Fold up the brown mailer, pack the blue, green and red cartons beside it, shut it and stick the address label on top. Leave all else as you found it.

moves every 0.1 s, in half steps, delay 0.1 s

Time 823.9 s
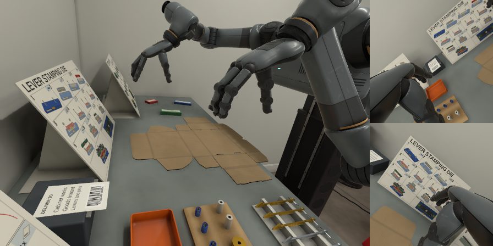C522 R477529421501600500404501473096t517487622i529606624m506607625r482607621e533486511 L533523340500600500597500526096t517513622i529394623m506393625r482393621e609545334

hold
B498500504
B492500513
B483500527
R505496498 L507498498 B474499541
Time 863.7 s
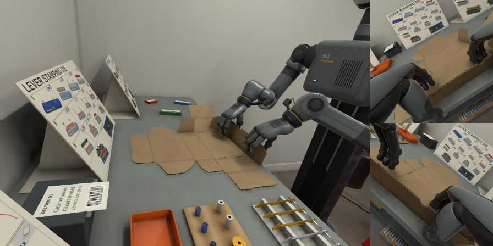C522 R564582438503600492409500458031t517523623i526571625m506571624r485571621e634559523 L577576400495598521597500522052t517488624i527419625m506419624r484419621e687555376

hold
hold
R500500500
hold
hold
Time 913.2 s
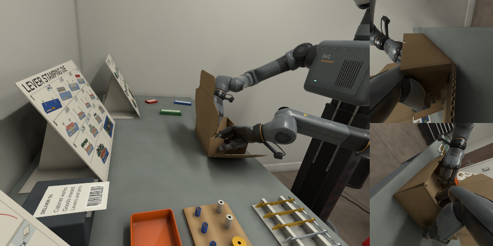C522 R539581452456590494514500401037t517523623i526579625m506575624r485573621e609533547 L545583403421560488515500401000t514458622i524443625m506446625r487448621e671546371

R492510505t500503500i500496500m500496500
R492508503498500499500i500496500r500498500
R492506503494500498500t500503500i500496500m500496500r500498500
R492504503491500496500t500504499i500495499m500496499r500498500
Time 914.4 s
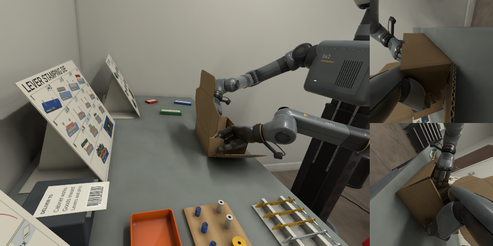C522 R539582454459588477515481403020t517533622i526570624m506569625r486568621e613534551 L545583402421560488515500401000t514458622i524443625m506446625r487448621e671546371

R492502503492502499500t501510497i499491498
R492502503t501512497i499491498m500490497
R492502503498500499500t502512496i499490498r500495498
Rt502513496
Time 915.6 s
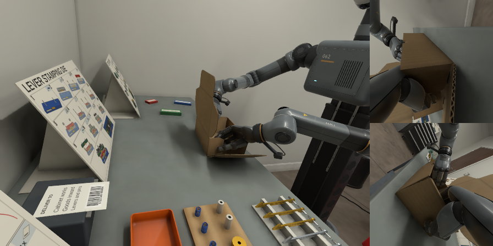C522 R539582454460587472515476404015t517536622i525567624m506567625r486567621e614535552 L545583403421560488515500401000t514458622i524443625m506446625r487448621e671546371

R493500502492500499500t503521491r500495499
Rt503522491i499487496m500487495
Rt504523490i499488496r500494499
hold
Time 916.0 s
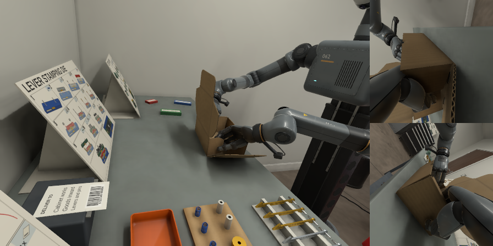C522 R539581455460586469515473405009t517538621i525562623m506564624r486566621e615535553 L545583403421560488515500401000t514458622i524443625m506446625r487448621e671546371

Rm500488495
Rt503521491m500490497r500494498
hold
Rm500489496
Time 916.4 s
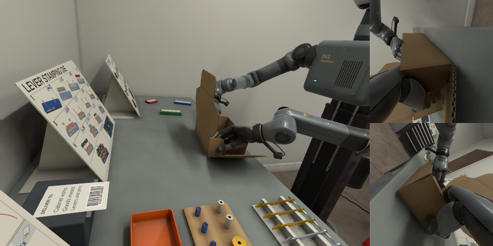C522 R539581455460586469515473405004t517540621i525560622m506561624r486565621e615535553 L545583403421560488515500401000t514458622i524443625m506447625r487449621e671546371

Rt504522490
R496506494504502500500
R496508494511502500500
R496512494516500502500
R495514492518500503500
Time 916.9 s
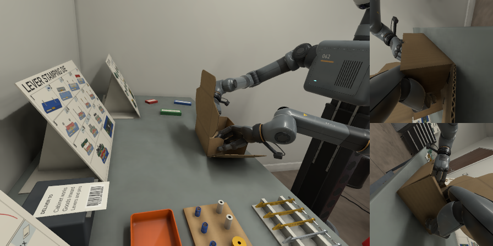C522 R539582455459587474515478404004t517540621i525560622m506561624r486564620e614534552 L545583403421560488515500401000t514458622i524443625m506446625r487449621e670546371

R497518492521502502500
R497522492521502502500
R497526492522500500500
R497530492522500500500
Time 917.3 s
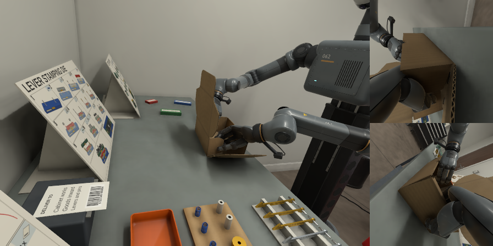C522 R539582455456589486515492401004t517540621i525560622m506560624r486562620e611533550 L545583403421560488515500401000t514458622i524443625m506446625r487448621e670546371

R496532494517502500500
R496534494513502499500i499489496m500492497r500499500
hold
hold
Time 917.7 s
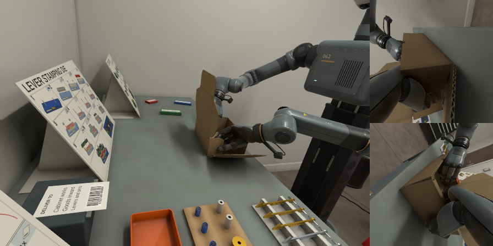C522 R539582455454589495514502401004t517539621i525559622m506559623r486561619e610533548 L545583403421560488515500401000t514458622i524443625m506446625r487449621e670546371

hold
R494530498 L498528495t504481492i499513495m500507497r500502499
R494530498501500496500 L498522495t501495498i500503499m500502499r500501500
R494526498500500496500 L498516495t500501500i500499500m500499500r500499500
R494524498498500495500 L498508495t500501500i500499500m500499500r500499500
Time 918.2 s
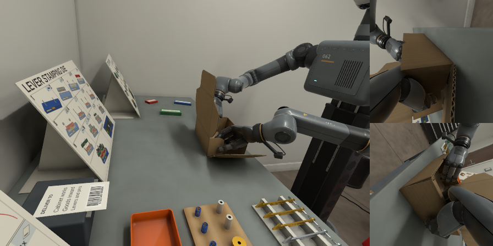C522 R539582454454589495514502401004t517539621i525559622m506559623r486561619e610533548 L545583402422561488515500401000t514460622i524442625m506446625r487448621e670546371

R494520498 L497500497t500501500i500498500m500498500r500498500
R496518500500502496500 L497488497t500502500i500498500m500498500r500497500
L497468497t501507500i501494499m500492499r499492500
R499518502 L496450499500500500500t502514500i501490499m500488499r499490500
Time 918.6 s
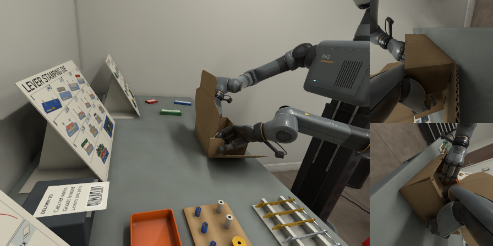C522 R538582454456589493514499401004t517539621i525559622m506560623r486561619e610533548 L546580401421561488515500401006t514463623i525439625m506442625r487444621e671545370

R499518504 L497444501502500488500t502517501i501486500m500485500r499486500
L500446500504500474500t501518501i502484500m500483500r499484500
L503450499508498458500t501517500i501485500m500485500r498482500
L506456496509496448500t501511500m500489500r499486500
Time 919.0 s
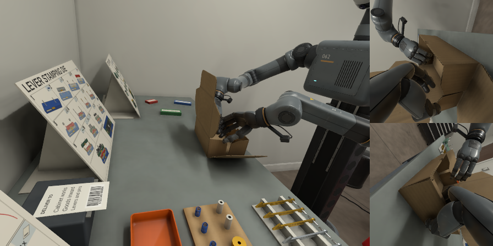C522 R538582454456589493514499401004t517539621i525559622m506560624r486561620e610533548 L546568402433574490516500401046t516484624i526421625m506422625r485425621e665539366

L515466484513486454500
L523474468518474464500i500499500r500496500
L535486449522462476500t500501500
L541494438525454486500
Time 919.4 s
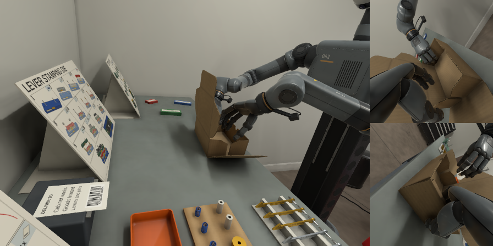C522 R538582454456589493514499401004t517539621i525559622m506560624r486561620e610533549 L552562396457590491534507406057t517490623i527417625m506417625r484416621e663535363

R499518502 L544498435525450490500
L545496438525448490500
L544496440525448490500
L542494441525448490500
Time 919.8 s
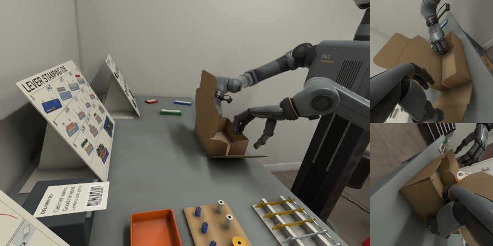C522 R538582454456589493514499401004t517539621i525559622m506560624r486561620e610533548 L563561383466594494567520428057t517490623i527417625m506417625r484416621e679539360

L539494442523448490500e556524504
L540494445523448490500
L540494447525448490500
L538492446525448490500
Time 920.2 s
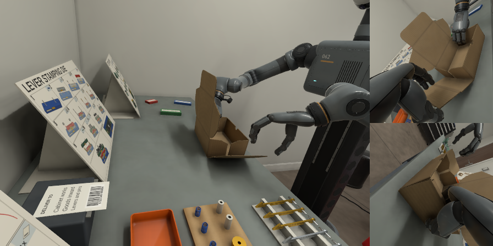C522 R538582454456589493514499401004t517539621i525559622m506560624r486561620e610533548 L573559371474597500590524463057t517490623i527417625m506417625r484416621e690544361

L535494447523448490500
L529502451521454491500
L512530464515468493500
L492560476508482497500
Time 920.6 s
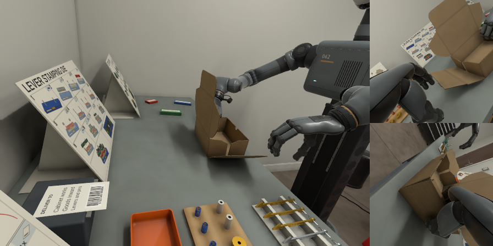C522 R538582454456589493514499401004t517539621i525559622m506560624r486561620e610533548 L579560361478597508598522497057t517490623i527417625m506417625r484416621e696547364

L478578485
L475578488501498498500
L482548495
L493520497
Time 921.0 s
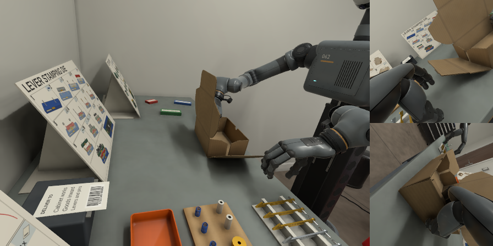C522 R538582454456589493514499401004t517539621i525559622m506560624r486561620e610533548 L576574359479597509598521501057t517490623i527417625m506417625r484416621e695550367

hold
hold
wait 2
L497500501
L499498502
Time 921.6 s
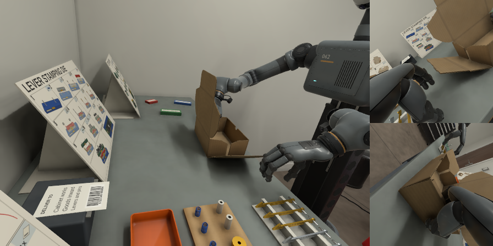C522 R538582454456589493514499401004t517539621i525559622m506560624r486561620e610533548 L576574359479597508598521501057t517490623i527417625m506417625r484416621e695550367

hold
hold
hold
L495494513499502504500
L490486531496504509500
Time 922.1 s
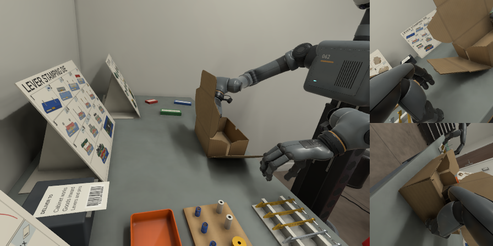C522 R538582454456589493514499401004t517539621i525559622m506560624r486561620e610533548 L576573359479597508598521501057t517490623i527417625m506417625r484416621e695550367

L484476543494514515500
L476466546493528519500
L469462546494542521500
L465466542494550521500
